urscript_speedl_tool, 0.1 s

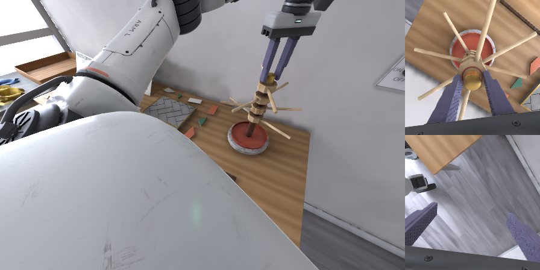R 449 266 -7, 0 100 0, 96 0 26, 128. L 230 224 462, 0 100 0, -97 0 -24, 40. Base. Head 53 49. Camera 557, 0 75 66, 100 0 0

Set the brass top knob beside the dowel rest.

speedl(in_tool([0.000, 0.000, 0.000, 0.00, 0.00, 0.00]), a=5) # right
rq_move(0) # right
speedl(in_tool([0.000, 0.000, 0.000, 0.00, 0.00, 0.00]), a=5) # left
rq_move(255) # left
set_base([0.000, 0.000, 0.00])
set_head([0.00, 0.00])
